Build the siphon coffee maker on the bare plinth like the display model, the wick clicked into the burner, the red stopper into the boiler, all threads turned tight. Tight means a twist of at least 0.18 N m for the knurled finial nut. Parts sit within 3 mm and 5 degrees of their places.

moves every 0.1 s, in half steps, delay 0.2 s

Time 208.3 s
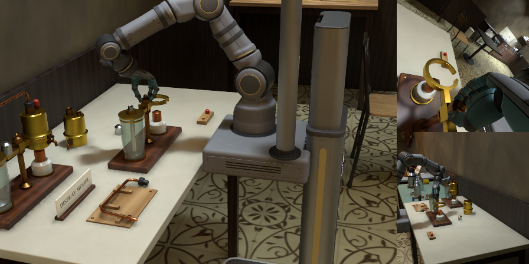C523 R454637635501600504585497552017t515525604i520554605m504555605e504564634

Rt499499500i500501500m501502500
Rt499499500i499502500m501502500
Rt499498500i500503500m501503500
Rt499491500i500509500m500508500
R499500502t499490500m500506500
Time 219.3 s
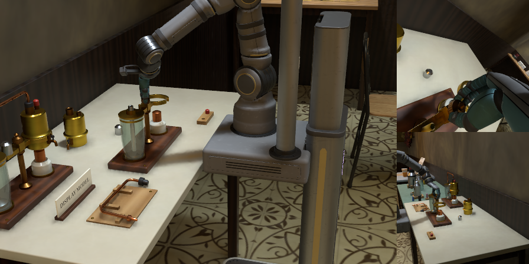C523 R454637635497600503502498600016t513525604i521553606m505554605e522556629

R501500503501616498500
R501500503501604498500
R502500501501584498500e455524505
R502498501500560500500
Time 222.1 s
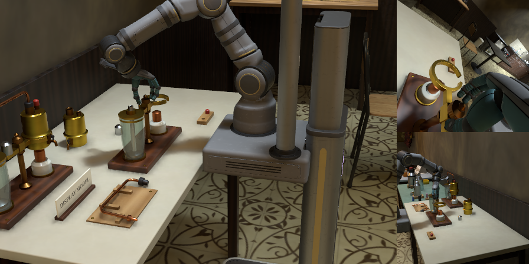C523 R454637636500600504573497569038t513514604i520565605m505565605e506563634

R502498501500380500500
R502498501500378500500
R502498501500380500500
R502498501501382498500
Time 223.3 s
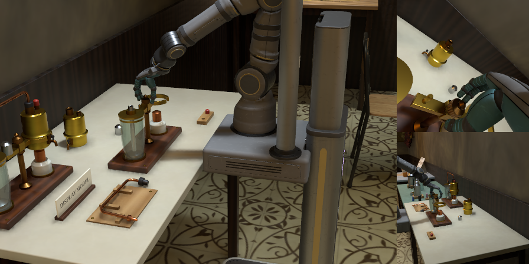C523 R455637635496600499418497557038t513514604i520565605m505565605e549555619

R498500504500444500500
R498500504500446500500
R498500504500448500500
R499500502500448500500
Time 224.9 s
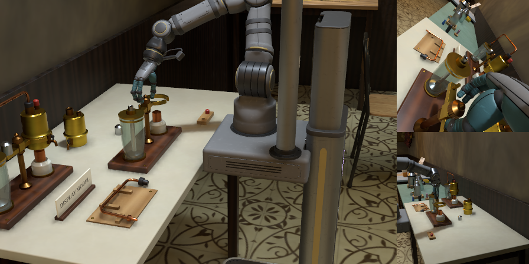C523 R455636636500600496443497418038t513514604i520565605m505565605e543565662

R497502501501376498500
R498500499501378498500
R498500499501378498500
R500498500501378498500
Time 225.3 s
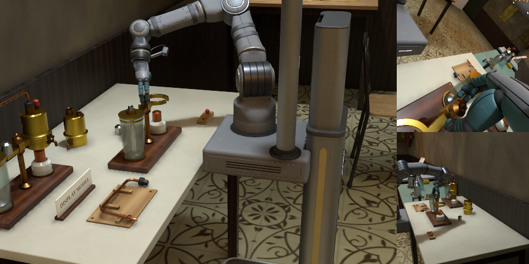C523 R454637636503600497507497400038t513514604i520565605m505565605e527576673

R500498500500380500500
R500498500500388500500
R498498499501406498500
R500498500501426498500
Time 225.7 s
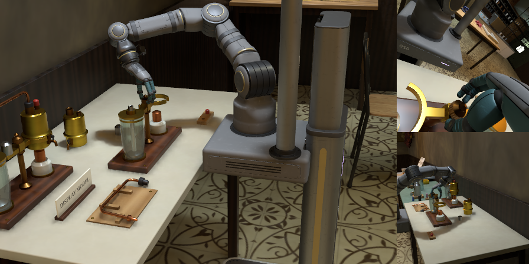C523 R454637636504600500573497432038t513514604i520565605m505565605e507585672

R500498500501454498500
hold
R500500500
hold
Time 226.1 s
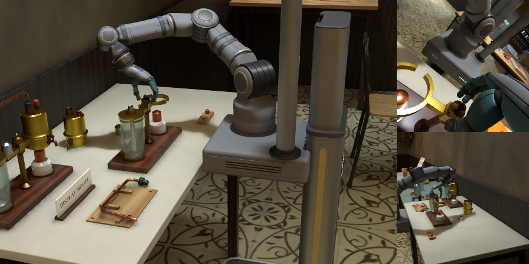C523 R454637636504600501591497459038t513514604i520565605m505565605e501588669

hold
Rt500503500i500498500m500497500
Rt500508500i500492500m500492500
Rt500512500i500488500m500488500
Rt500506500i500493500m500494500
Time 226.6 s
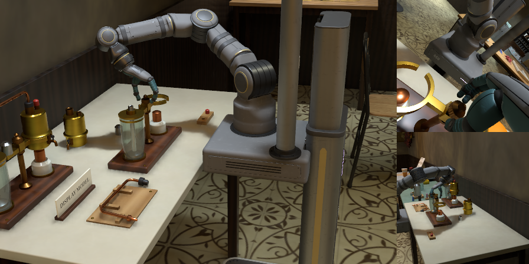C523 R454637636504600501592497460033t513516604i520562605m505562605e500588669

Rt500507499i500497499m500497499
Rt501515496i499495498m500494497
Rt502523492i499491497m500489495
Rt502523491i499491497
R502498501500502500500t503524491i499489497m500487495
R502498501500516500500t503525490i498488496m499486495
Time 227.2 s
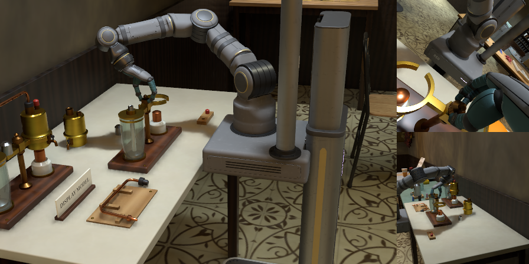C523 R454637636504600501592497460018t513524604i520555605m505556605e500588669

R502498501500536500500e521488508
R502498501500564500500t503523491i498490497m499488495
R502498501499588502500t502518494i499492498m500491496
R502498501499608502500
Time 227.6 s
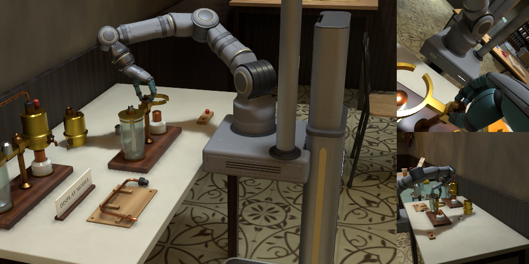C523 R454637636504600501584497447017t513524604i520554605m505555605e503587670

R502500501499618502500t502519493
R503500499500624500500t503522492i498490497m500489496e604452516
R503500499500624500500t503525490i498489496m500488495
R501500498500626500500t503526489i498488496m500487494
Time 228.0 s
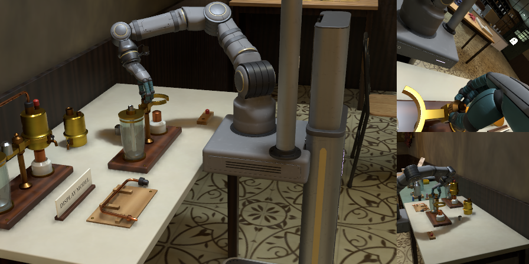C523 R454637636503600499539497408018t513524604i520554605m505555605e516582674

R501500498500626500500
R501498498499626502500
R501498498499624502500
R501498498499624502500
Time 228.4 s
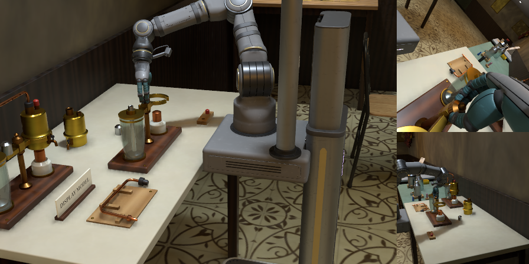C523 R454637636502600497479498402018t512524604i520554605m506555605e529574673

R498500499500622500500
R498500499498618499500
R498500499500610500500
R498500499500596500500
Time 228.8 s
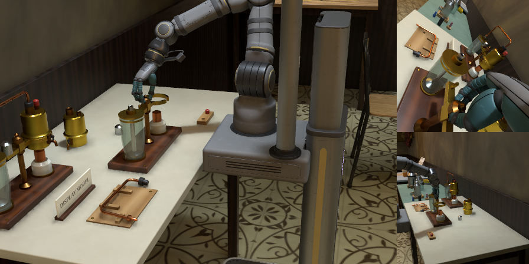C523 R454637635499600496422497437018t512524604i520554605m506555605e545564660

R498500499500584500500
R497500501500572500500
R497500501499564502500t505526489
R497500501499558502500t504519493i499492498m499490496
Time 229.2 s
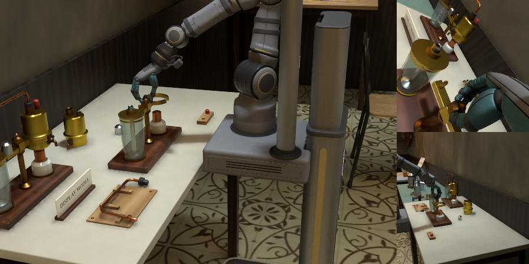C523 R454637635497600497401497490018t512524604i520554605m506555605e551556638

R499500502500554500500t504518494i499493498m499491497
R497500501498554499500
R497500501498554499500
R497500501500554500500
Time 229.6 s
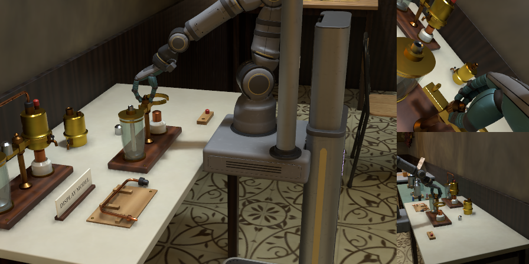C523 R454637635496600498402497517018t514524604i520555605m505555605e551555629

R497500501500556500500
R497500501500560500500
R497500501499566502500
R497500501499572502500t502520493i498491497m500491496
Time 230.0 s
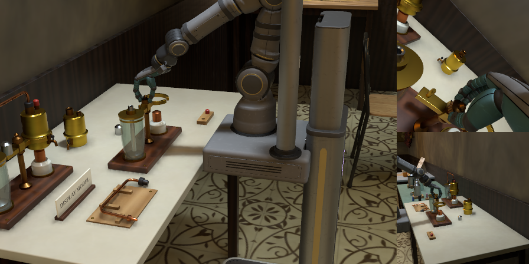C523 R454637635497600499413497549018t514524604i520555605m505555605e549555619

R497498501499580502500t502518494i498492498
R497498501500586500500t502520493i498491497
R499498502500592500500t502518494i499492498
R499498502502588501500t502521492i499490497m499490496
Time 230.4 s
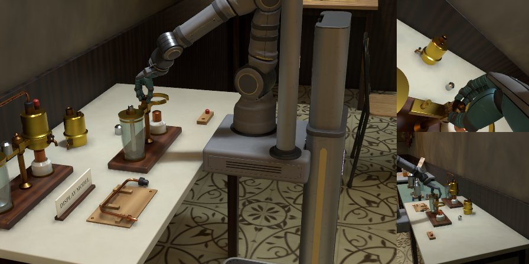C523 R454637635496600500435497576018t514524604i520555605m506555605e546555617

R498498504501582503500t503524490i498489496m499489495
R498498504501574503500t502518494i498492498m499491497
R498498504499572502500
R498498504500570500500t502521492i499491497m500490496
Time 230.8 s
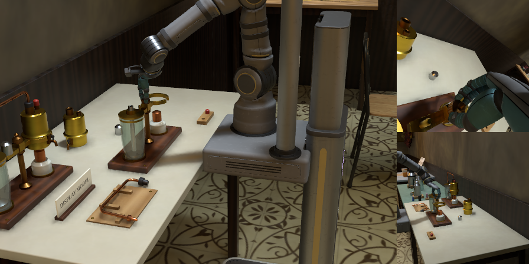C523 R454637635497600503482497598018t514524604i520555605m505555605e531554624

R500500504500570500500t503524491i499489496m500489495
R500500504500568500500t503526489i498488495m500488494
R500498504500568500500t505526489i498489496
R501498503500568500500
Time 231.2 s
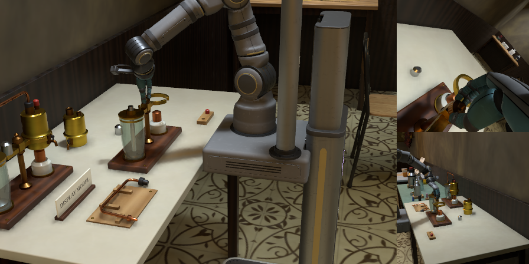C523 R454637635497600504520497598017t511524604i520554605m505555605e519557630

R503498504500570500500t508526489
R503498504500570500500
R503498504500570500500
R505498503498564499500
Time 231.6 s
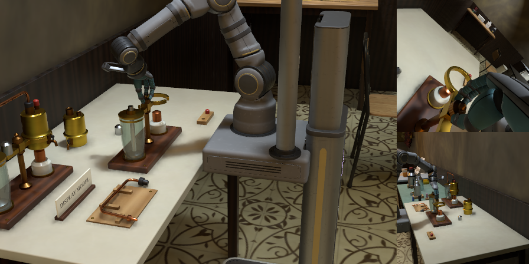C523 R453637636499600504554497584016t510525604i520553604m506556605e511560634

R505498503498558499500t508525489m499486494
R506498501498540499500
Rt510526489i498492497
hold
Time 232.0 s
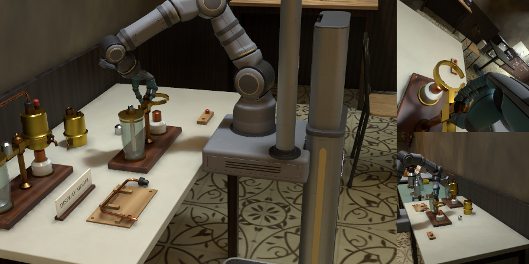C523 R453637636500600504578497563016t509525603i520551604m506556605e505564635

hold
R504498500500502500500t512526489m498485494
hold
hold
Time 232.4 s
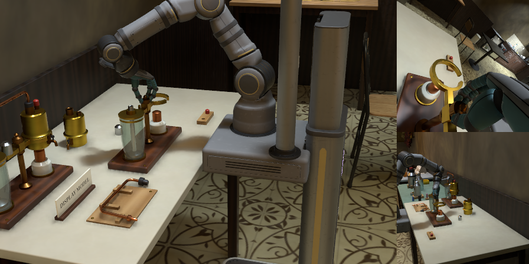C523 R453637636501600504580497560016t509525603i520551604m506556605e505564636

Rt506514496i499496499m500492497
Rt498500500i500501500m501500500
R505498498t498499500m501501500
Rt498499500i500502500m500502500
Rt499499499i500502500m500502500
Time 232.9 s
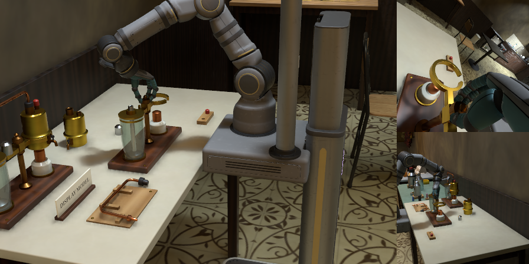C523 R454637636501600505580497560017t510524604i520552604m505556605e505564636

Rt499499499i500502500m500503500
Rt501491500i500510501m500508500
Rt502490501i500512501m500506500
Rt503493501i500509501
